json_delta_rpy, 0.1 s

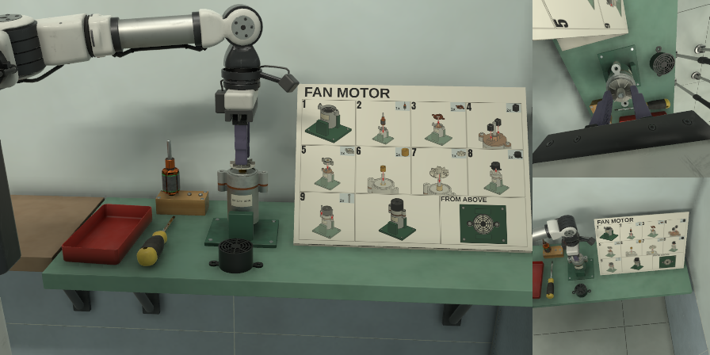R 696 -326 158, 0 0 -100, -100 0 0, 32. Camera -285 -422 472, 94 5 -34, 6 -100 0

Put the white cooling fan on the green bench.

{"arm": {"grip": 0.27}}
